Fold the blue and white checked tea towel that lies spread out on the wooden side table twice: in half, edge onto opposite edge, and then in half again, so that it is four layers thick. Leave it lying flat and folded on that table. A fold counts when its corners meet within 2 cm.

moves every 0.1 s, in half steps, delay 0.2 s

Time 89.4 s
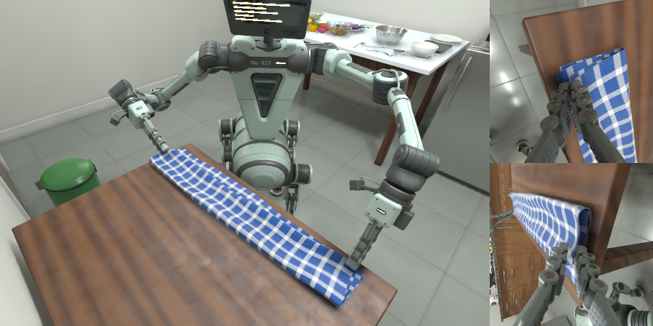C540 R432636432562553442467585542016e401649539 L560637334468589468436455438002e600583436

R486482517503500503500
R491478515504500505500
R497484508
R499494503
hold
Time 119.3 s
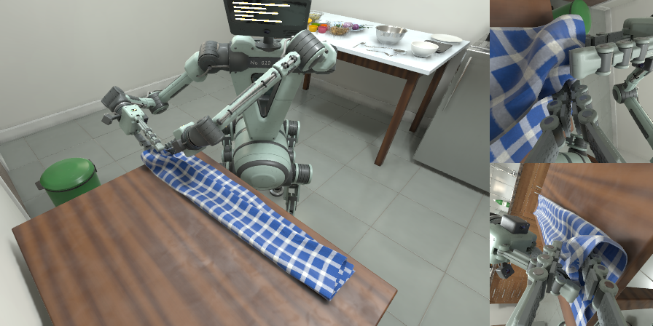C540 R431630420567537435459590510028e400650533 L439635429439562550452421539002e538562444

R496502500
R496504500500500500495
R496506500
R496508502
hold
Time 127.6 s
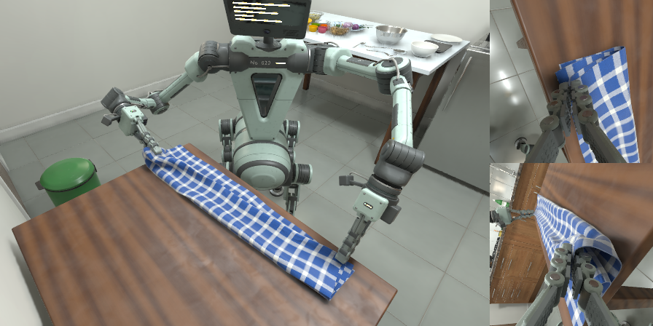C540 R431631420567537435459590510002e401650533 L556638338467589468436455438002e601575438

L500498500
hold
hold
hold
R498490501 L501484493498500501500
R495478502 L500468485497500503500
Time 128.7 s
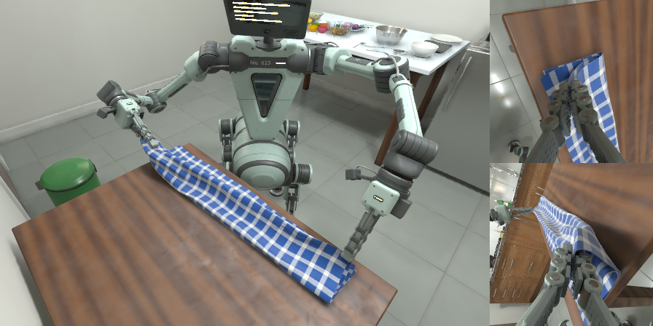C540 R429625421567537435458590510002e398648532 L556629334464587465438450439002e599574437

R484466499 L492454462485500516500
R483468497 L490456463484498514500
R483470497 L490458463482498515500
R485476496 L491464467484498514500
R489482496 L494474472485498511500
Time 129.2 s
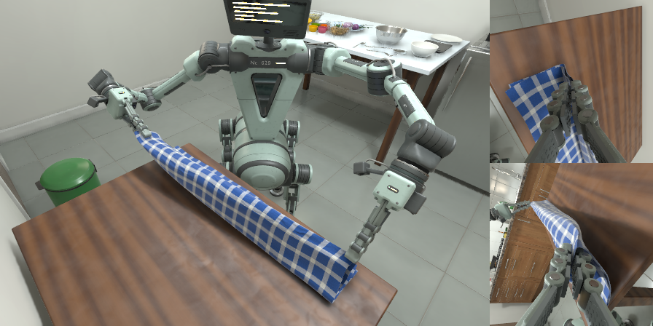C540 R425616421567537436459590510002e394643528 L552616325454577456445437446002e594576435

R491492500 L500486480490496507500
L508496490
R495500502
L511500495
hold
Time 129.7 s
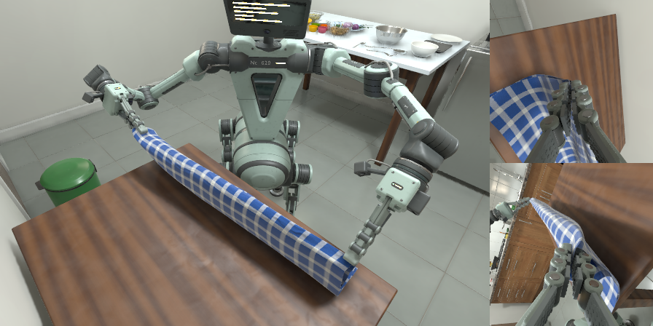C540 R424612420567537435459591509002e392641526 L549610320447568450451427452002e591577435

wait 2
R498500501508506488500 L510498498
R501500497516510477500 L511496499
R501498497519512474500 L511494499
R500498500520514471500 L506496499
R501498502520512471500 L506496499
R501498502520512471500e500498513 L506494499
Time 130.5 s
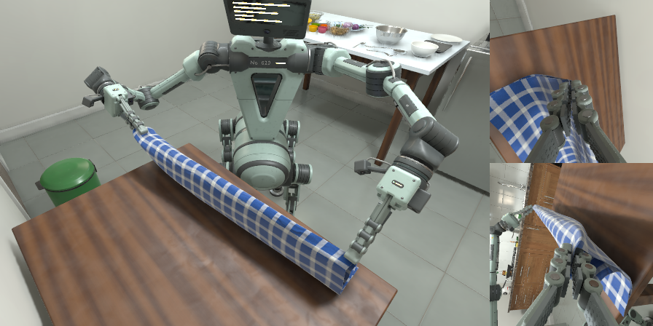C540 R424612419568534435472594520002e393641527 L549610320447568450451427452002e593576435

R501498502521512473500 L508494499
R500496504521510473500 L506494499
R500494504520510471500 L506494499
R500494504520512471500 L509494500
R500496504522510472500 L509494500
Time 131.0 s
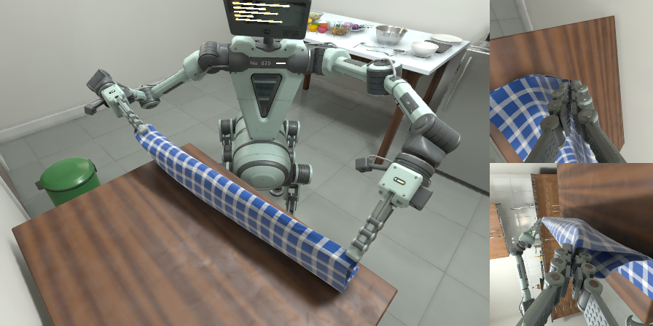C540 R425611419569529433500592539002e393641530 L550608321448568449451427452002e593576435

R500496504522510472500 L508494499
R500494504520510471500 L508496499
R502494505520508471500 L510494498
R502494505522508470500 L510494498
R502494504522508470500 L507494497
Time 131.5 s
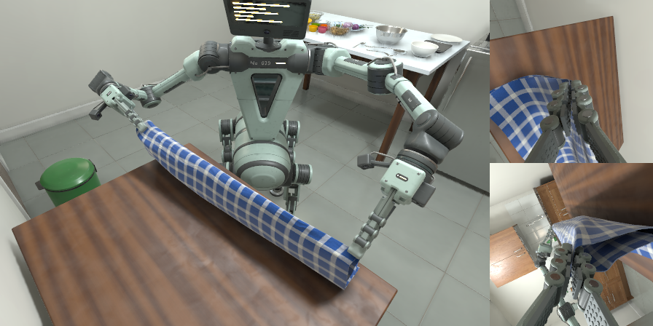C540 R426609420569523432528579555002e394642532 L550607321448568449451427452002e594575436

R502494504519508469500 L508494499
R504494505519508469500 L510494498498500501500
R504494505522506470500 L510494498
R506492504522506470500 L510494498498498501500
R507492501522506470500e498490514 L512494497496498502500
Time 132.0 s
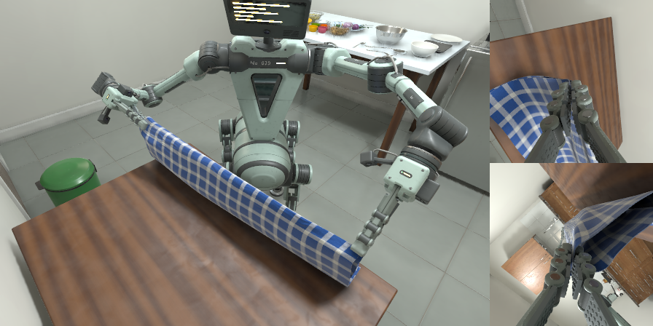C540 R427607421570517430551556565002e394642534 L551605321447568449451427453002e594575436

R510492502522506472500 L515492495
R514492498522506472500 L520494491496498502500
R515494493520506476500 L519496489495498502500
R509496496512502483500 L516498491
hold
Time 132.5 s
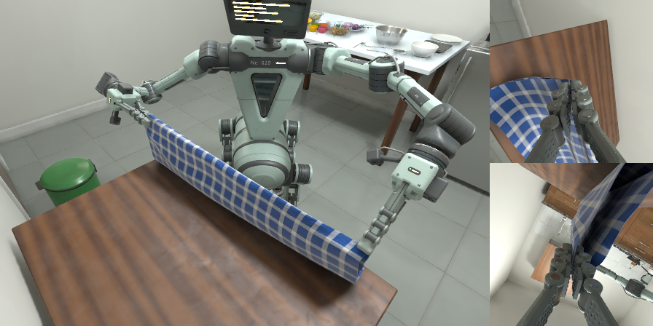C540 R430605420570513430566526571002e393639537 L553603320446566448453425454002e595574436

hold
L505500498
hold
hold
hold
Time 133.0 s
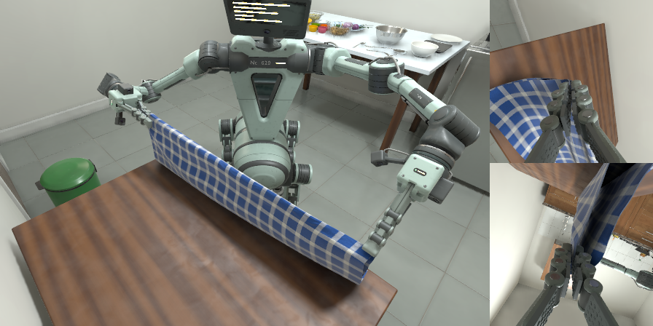C540 R432605420570512430568517571002e393639537 L555602319445565447453424455002e594575436

hold
R499502503 L495500489495498504500
R502504504 L486498480493498508500
R502506505 L482498475491500509500
R503506507 L478496475489500509500
R503506507 L480500476491498509500
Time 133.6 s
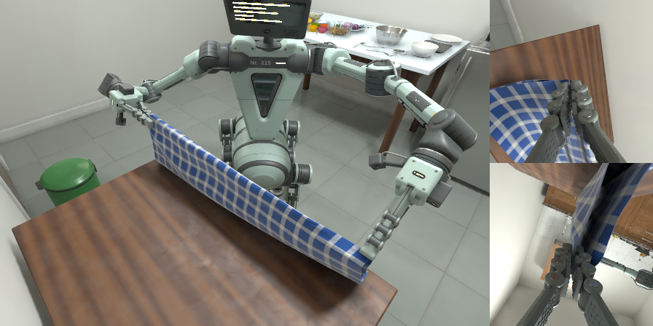C540 R432605420570512430568517571002e393639537 L553602317444562445456421457002e592576435

R502506505 L484500479493498508500
L490500487494498505500
hold
hold
hold
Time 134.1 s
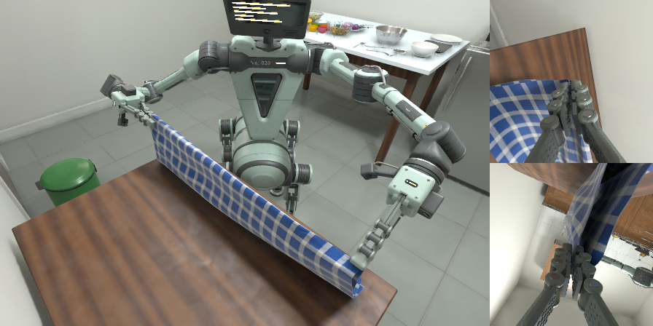C540 R433606421570512430568517571002e394640538 L548602312439553441462415463002e584580433

hold
hold
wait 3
R496506500490500511500 L501506497
R494510496478498525500 L501510497
R493512494474496529500 L501512497
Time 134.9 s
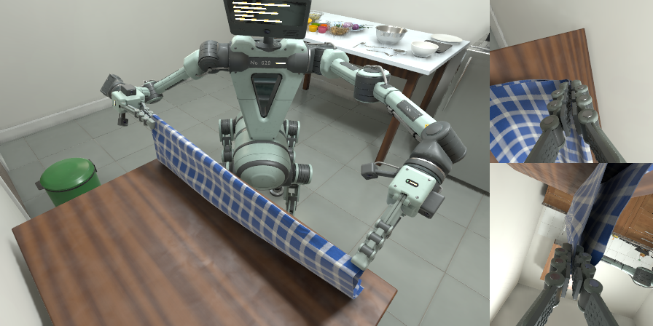C540 R433606421570512430568517571002e394640538 L548602312439553441462415463002e585580433

R491510495473494528500 L502510499
R491510495475494527500 L502510499
R494510496476494529500 L501512497
R494512496474496529500 L501512497
R494512496473496528500 L502512499
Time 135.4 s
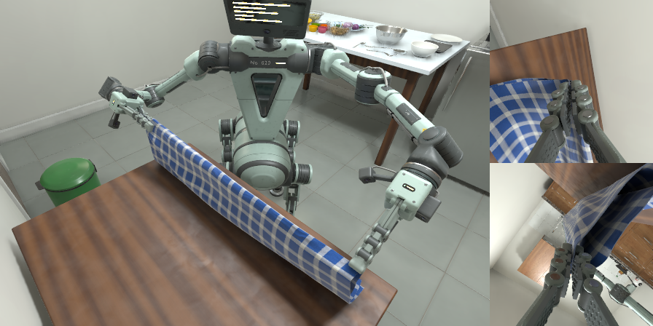C540 R431608420570513430559546567002e396644536 L547604312439553441462415463002e586581433

R494508496473494528500 L502510499
R495508498473494528500 L502510499
R495508498473494528500 L499508498
R495506498473494528500 L502508499
R495508498473496528500e506508495 L500508500
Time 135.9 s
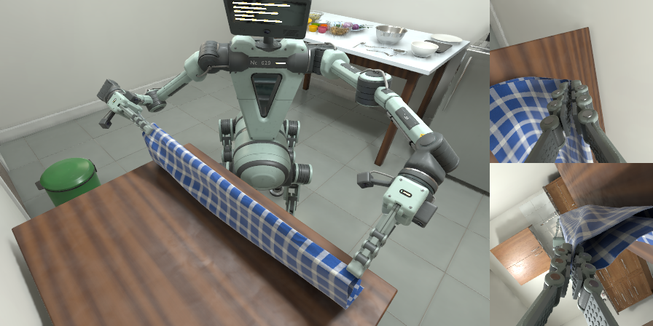C540 R430611418570514430538576553002e398648533 L547607312439553441462415463002e587583433

R497508497473496528500 L502508499
R497510497473494528500 L501510497
R494512496474494529500 L501514497
R490516493476494529500 L500518500
R489522490476494529500 L503524501
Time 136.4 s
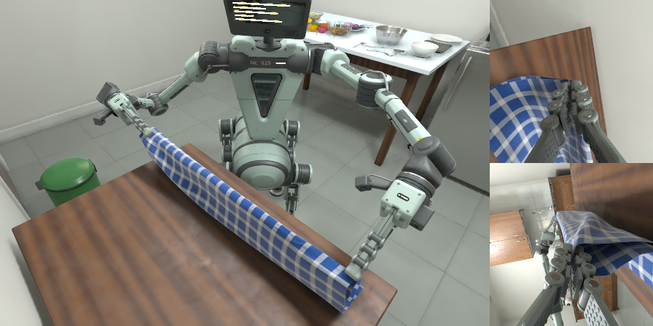C540 R429613417570514430513594532002e400651530 L547609312439553441462415463002e588584433

R481534482478494525500 L503534503502500499500
R477544478481496522500 L504542505503500497500
R479548479488498517500 L505544506503500497500
R485544482492498512500 L506544508503500497500
R490540487494498507500 L509538509503500497500
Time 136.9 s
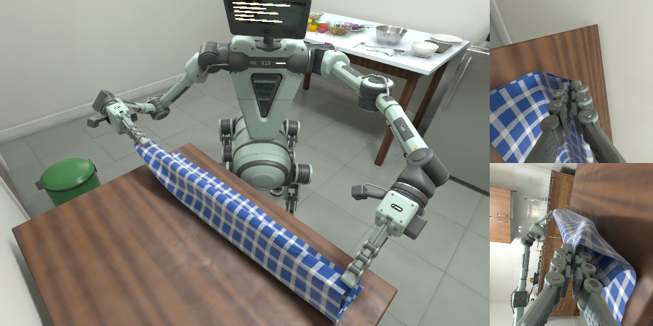C540 R425620413570516430489599512002e403654527 L547617312440554441461416462002e591587433

R491534491 L506530508503500497500
R496520495 L504516505e504494500
Le499490498
hold
L500500500
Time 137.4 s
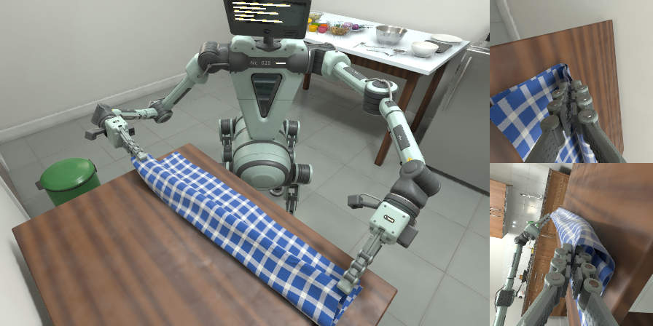C540 R423630410570517431483598507002e405656525 L548626314441557443459418460002e594589434

hold
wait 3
R500500500500500500508
hold
hold
hold
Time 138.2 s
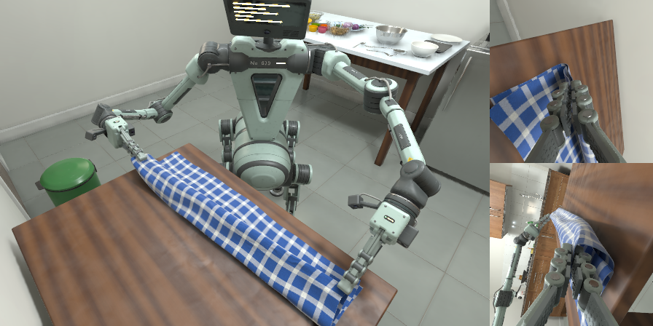C540 R423630410570517430483598507002e405656525 L548626314441557443459418460002e594589434

hold
hold
R498500501500500500508
R498502501
R500504500500500500506
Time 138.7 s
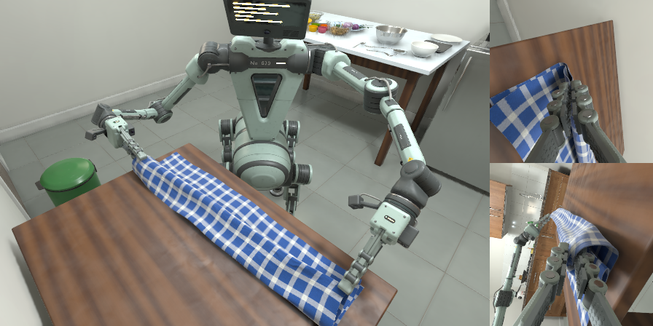C540 R423630410570517430483598507012e405656525 L548626314441557443459418460002e594589434

R500506500
R500506500
R500504500
R500502500
hold
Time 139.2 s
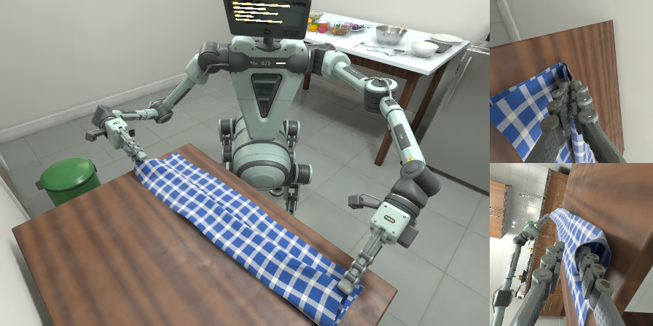C540 R423631410570517430483598507021e405657525 L548626314441557443459418460002e594589434

hold
R504504505490498511500
R510506508479494523500
R514506511476494524500
R515504513479494521500
R516504515486496513500
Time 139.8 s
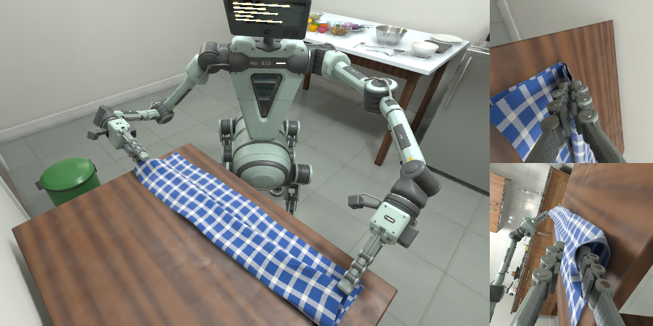C540 R424632411570518431475597499021e407658526 L548626314441557443459418460002e594589434

R513504514
R509500511504500498500
R507496510508502494500
R505492506510502489500
R502488504513504485500
